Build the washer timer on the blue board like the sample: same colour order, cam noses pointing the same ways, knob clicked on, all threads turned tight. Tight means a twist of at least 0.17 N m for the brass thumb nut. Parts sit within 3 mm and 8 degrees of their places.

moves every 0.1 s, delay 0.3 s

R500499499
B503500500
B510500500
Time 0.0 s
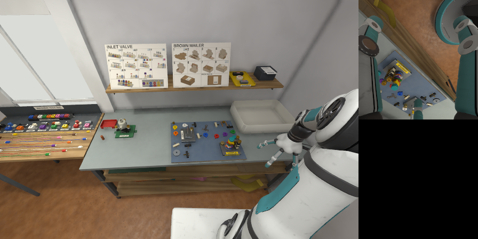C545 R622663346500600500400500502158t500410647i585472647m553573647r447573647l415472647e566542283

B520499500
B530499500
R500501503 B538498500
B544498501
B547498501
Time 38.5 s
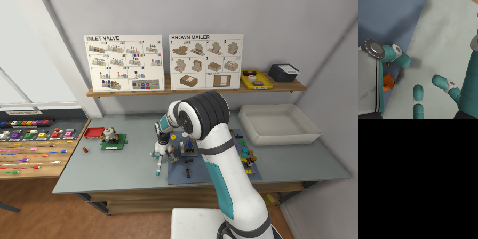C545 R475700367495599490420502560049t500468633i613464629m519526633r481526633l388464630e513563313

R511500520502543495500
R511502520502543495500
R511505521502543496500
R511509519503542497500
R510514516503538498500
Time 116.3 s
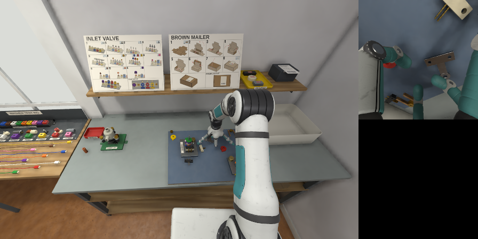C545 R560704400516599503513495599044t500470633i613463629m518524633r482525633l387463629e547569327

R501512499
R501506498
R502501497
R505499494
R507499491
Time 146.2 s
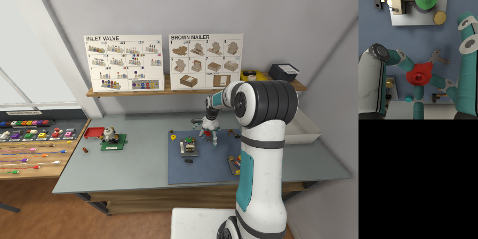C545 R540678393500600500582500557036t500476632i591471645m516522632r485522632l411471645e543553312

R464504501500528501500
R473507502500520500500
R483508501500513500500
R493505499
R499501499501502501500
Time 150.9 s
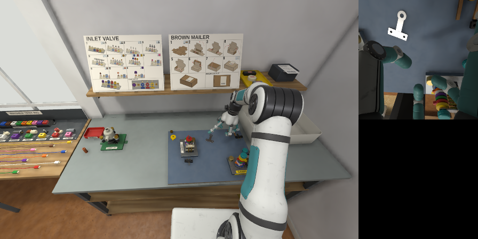C545 R574681402490599494556500417044t500470633i613463629m518525633r483525633l390464632e560564322

R509534500499509499500
R504523499499506500500
R501511499
hold
hold
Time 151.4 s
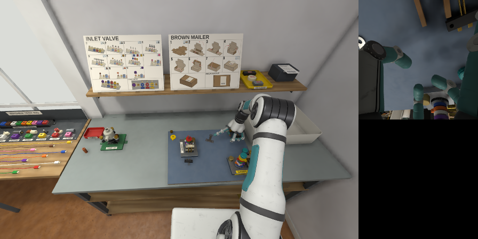C545 R587701403487599491531495405044t500470633i613463629m518525633r483525633l389464631e568579330

hold
R500507499
R499514500
R499516500
R500511500
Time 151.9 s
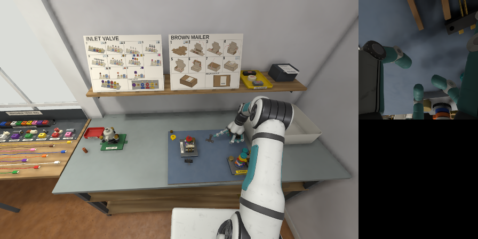C545 R587705403487599491529495404044t500470633i613463629m518525633r483525633l389464631e569582332

R500506498501500500500
R499501497
R497499494
R495499491
R493499488
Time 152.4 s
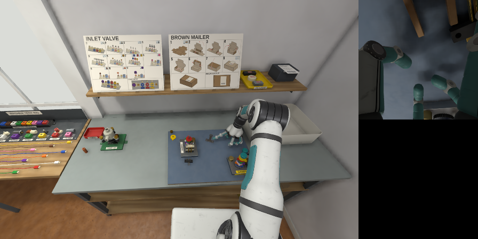C545 R587711403487599491529495404044t500470633i613463629m518525633r483525633l389464631e570585333

R492499486
R492498486
R492499485
R491499486
R491499486i501500499
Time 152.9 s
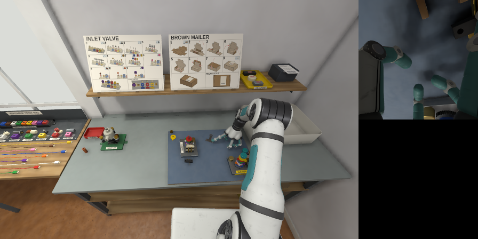C545 R584711398487599491529496404044t500470633i613463629m518525633r483525633l389464631e568581332

R492499486
R492499485i499500500
R492499486i501499499
R492499486i501500499
R492500487
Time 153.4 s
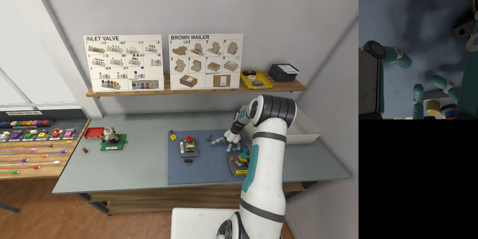C545 R579711390487599492529496404044t500470633i612464630m518525633r483525633l389464631e566575328

R494499489
R497499493
hold
Ri499500500
hold
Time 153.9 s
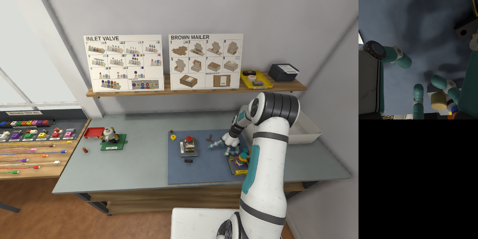C545 R575711385487599491529495404044t500470633i613464629m518525633r483525633l389464631e565572327

hold
hold
Ri500500501
R500496499500499500500t500502500i501500500m499498500r501498500l498499498
R500486499501495500500t500503499i499500501m499498499r501498499
R500474499502488500500t500501500i499500501m500499500r500499500
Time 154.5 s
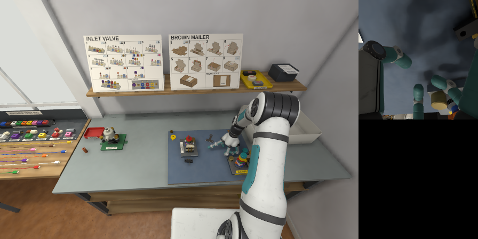C545 R575711385487599491529495404044t500470633i612464629m518525633r483525633l389464631e565571326

R501464499504477501500i501499499m499499500r500499500l497499497
R503459500505467501500
R504459501505461501500i502500498
R505462502505459501500
R508465503505457501500
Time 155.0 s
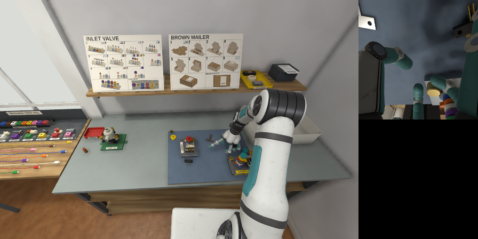C545 R575701384488599492546499411041t500472632i611464631m517523633r483523633l389464631e563565322

R511468505505456501500
R516472508504456501500
R520478510504455501500
R524488511504455501500
R526498512504455500500
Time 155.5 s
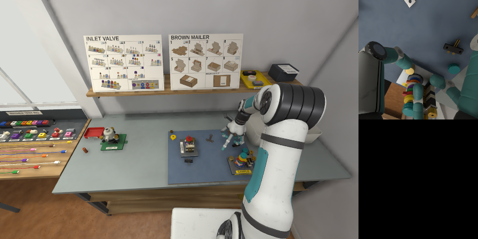C545 R579681387492600495595506470040t500472633i613464629m516523633r483523633l388463630e561556313

R525510512504455500500
R520519510504455500500
R516526507504455499500
R512530505503455499500
R508534503503456499500
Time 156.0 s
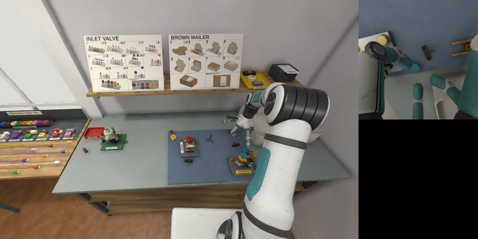C545 R591677393495600496586506551040t500472633i613464629m516523633r483523633l388463630e565560315

R505536502503459499500
R503537501502462498500
R502535500502467498500
R501528499501476499500
R500518499501486499500
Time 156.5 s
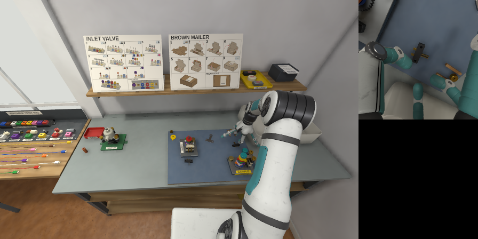C545 R597695396498600499522502598040t500472633i613464629m516523633r483523633l388463630e570569322

R500508499501494500500
R500502499500498500500
hold
hold
R499506500501501500500
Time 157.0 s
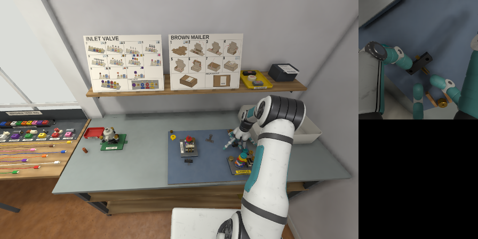C545 R598708397500600500483500599040t500472633i613464629m516523633r483523633l388463630e571575327

R499513500501502500500
R499515500
R500512500
R500506499
hold
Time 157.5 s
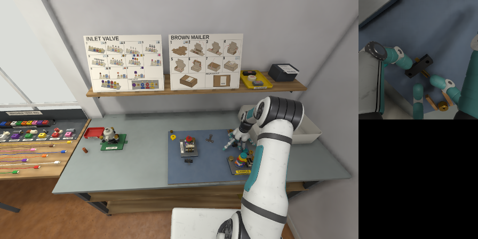C545 R598711397500600500484500599040t500472633i613464629m516523633r483523633l388463630e571577328

hold
hold
Rt500504500m498497500r502497500l499500499
Rt500507500m496494500r504494500
Rt500510500m494492500r506492500
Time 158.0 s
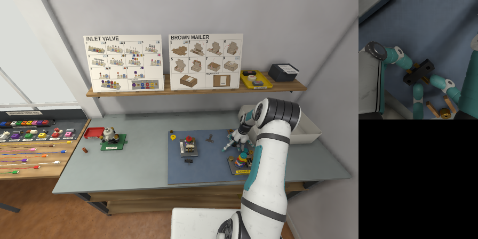C545 R598714397500600500484500599040t500472633i613464629m516523633r483523633l388463630e572579329

Rt500511500m493491500r507491500
Rt500501499m499499499r501499499
Rt500501498i498500502m498498498r502498498l499500499
Rt500502497i494501505m498497496r502497496l502501502
Rl505502504
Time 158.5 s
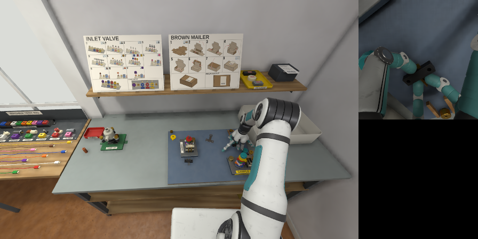C545 R598714397500600500484500599019t500483633i613464629m510515633r489515634l390464631e572579329

Ri494502505l507502505
Rt500501500i494502505m499499499r502499499l506502505
R500496499i494502505l506502504
R500491499i494502505l506502504
R500484499i494502504m498499499l504501503
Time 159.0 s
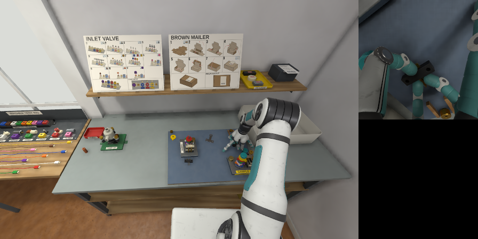C545 R598714397500600500484500599018t500484631i607465634m510514631r489514631l396466637e572579329

R500478499l505501503
R497469499i498501501l503501502
R492458498i497501502l501500500
R483452496500501500500i496501502l501500500
R473453494t500501499
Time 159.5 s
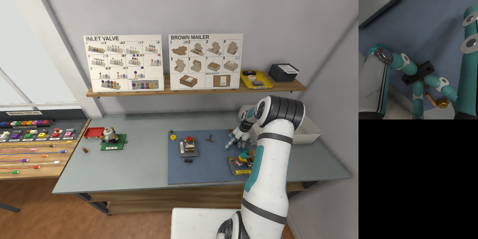C545 R598707397500600501484499599018t500484631i598468641m510514632r489514632l403468642e571576327

R463460492499502500500l503501502
R455468491i497501502l504502502
R450477490500502500500t500502499i496502502m497498498r503498498
R447485490l502501501
R446491489500502501500i498501501l503501501
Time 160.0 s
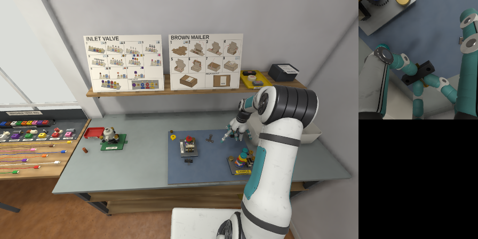C545 R584684395500600500486500599018t500484631i594469643m510514632r489514632l405469643e563561317

R446495489t500501500i498500501m497498499
R445497489499502501500t500502499r503497498
R445498489t500501500i499500500r503498499
R446499489500501501500t500501499
R446500488500501501500t500502499m497498498r503498498
